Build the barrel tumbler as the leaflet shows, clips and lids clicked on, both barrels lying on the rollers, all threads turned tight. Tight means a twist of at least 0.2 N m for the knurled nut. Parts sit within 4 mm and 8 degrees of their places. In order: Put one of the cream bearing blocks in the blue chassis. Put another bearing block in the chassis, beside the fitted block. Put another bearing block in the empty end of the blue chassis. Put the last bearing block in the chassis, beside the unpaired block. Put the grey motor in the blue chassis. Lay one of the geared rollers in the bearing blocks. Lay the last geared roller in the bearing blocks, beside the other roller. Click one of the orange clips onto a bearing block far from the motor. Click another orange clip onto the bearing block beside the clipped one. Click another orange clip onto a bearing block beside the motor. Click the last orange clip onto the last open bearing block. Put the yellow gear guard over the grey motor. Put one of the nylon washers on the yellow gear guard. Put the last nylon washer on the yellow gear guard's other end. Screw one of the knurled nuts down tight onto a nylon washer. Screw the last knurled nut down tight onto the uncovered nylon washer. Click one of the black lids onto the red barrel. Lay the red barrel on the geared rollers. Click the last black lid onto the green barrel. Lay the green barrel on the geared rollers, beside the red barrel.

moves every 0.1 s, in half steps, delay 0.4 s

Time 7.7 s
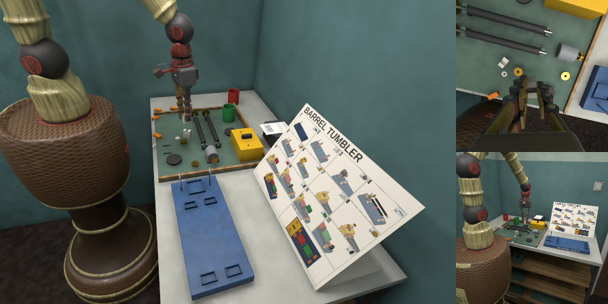C538 R468609434500600501552501415015e395466439

R536498389497506499500
R536500389497506499500
R536500389497506499500
R534498390497506499500
R534498390497506499500
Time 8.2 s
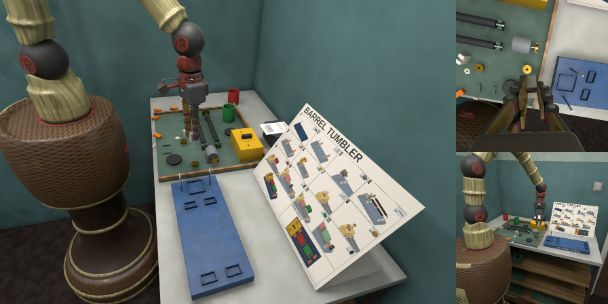C538 R478609405500600502547501412015e404471427

R534498390497506499500
R535498392497506499500
R535498392497508499500
R533498393497508499500
R533498393497506499500
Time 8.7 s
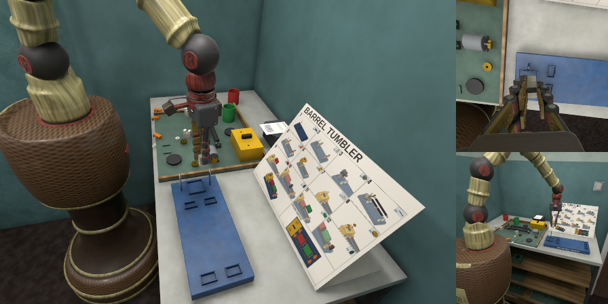C538 R487609377500600501542501409015e413478413

R533498393497506499500
R533498393497506499500
R535502395499506498500
R534508398499506498500
R529528412496506498500
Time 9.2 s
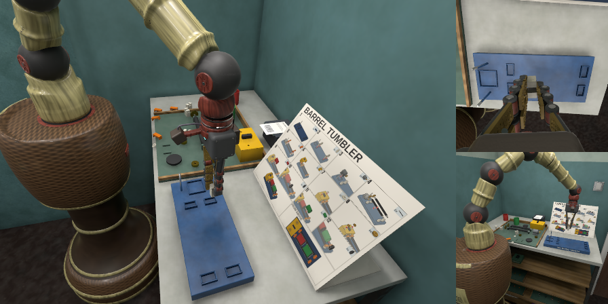C538 R497609348499600501537501407015e423490398

R523546430496504498500
R514564457
R506568475499502498500
R501560490
R499544498
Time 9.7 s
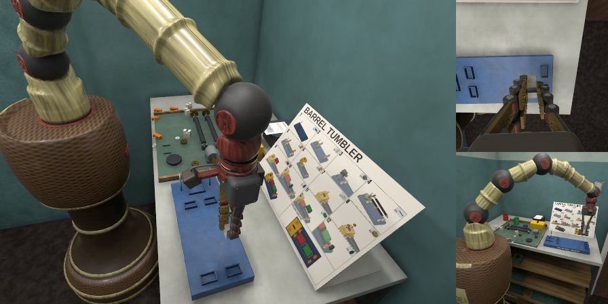C538 R506614322500600501532501405015e431508384

R497522502
hold
hold
hold
hold
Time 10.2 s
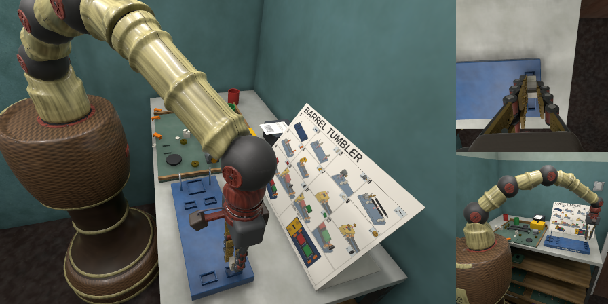C538 R508629317500600501530501405015e434517380

R498498504
R497496507
hold
hold
hold
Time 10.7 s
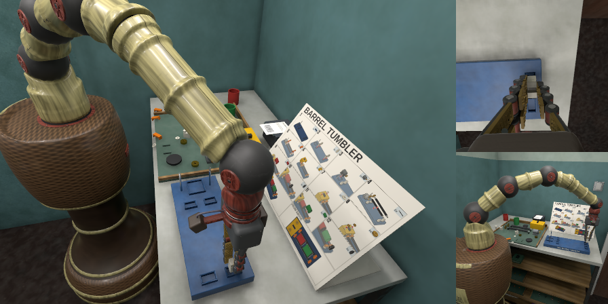C538 R508629317500600500530500405015e434517380

hold
R494508501
R492518502
R492522502
R497514502
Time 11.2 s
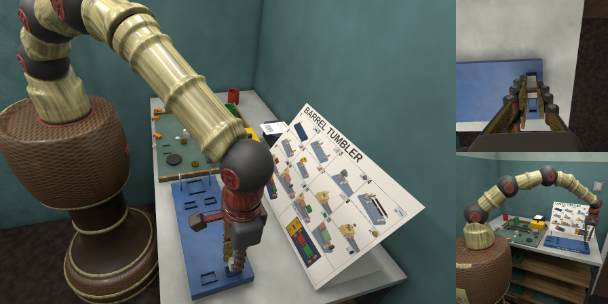C538 R508629318500600500531500405015e434517380

R497510502
R497508502
R497504502
hold
hold
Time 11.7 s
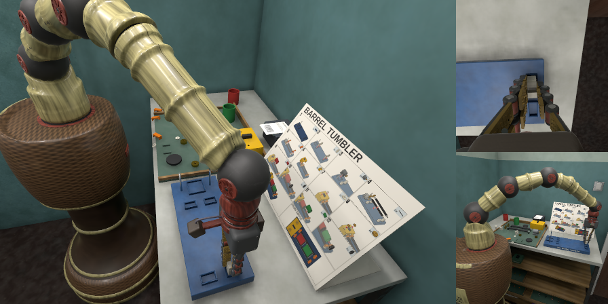C538 R507635318500600501530500405015e435519379

R497502502500500500510
R497502502500500500509
hold
hold
hold
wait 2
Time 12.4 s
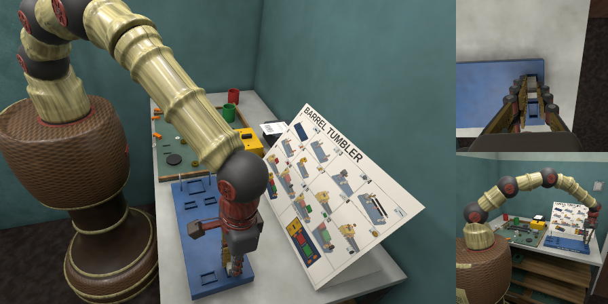C538 R507635318500600501531500405015e435519379

hold
hold
hold
R498472501
R498448504
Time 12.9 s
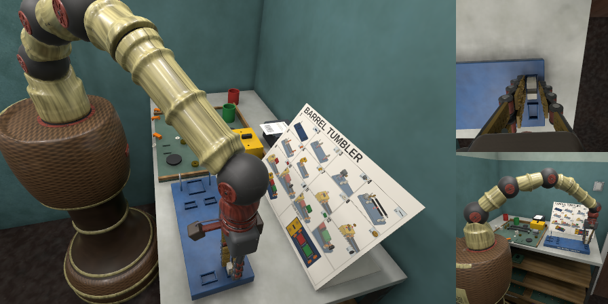C538 R507636318500600501531500405024e435519379

R496422512
R489416528500502500500
R480424556500506500500
R471446583500510500508
R466472602501512502500
